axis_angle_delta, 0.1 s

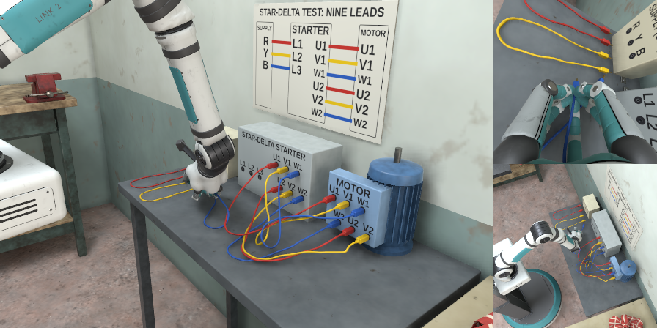R 619 110 42, 39 63 -67, 70 -68 -23, 5, tips 0 -13 144, 9 -3 143, 6 7 143, -6 8 143, -9 -3 143. Base. Camera -56 -674 493, 69 63 -35, 68 -74 0

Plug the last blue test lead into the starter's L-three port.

position: -0.5 1.0 -0.6; rotation: 0.02 -0.04 1.00 4.4; gripper: 1.4; thumb: 0.0 -0.3 0.2; index: 0.6 -0.2 0.3; middle: 0.4 0.5 0.3; ring: -0.3 0.5 0.3; little: -0.5 -0.1 0.3
base: 0.0 0.0 0.0
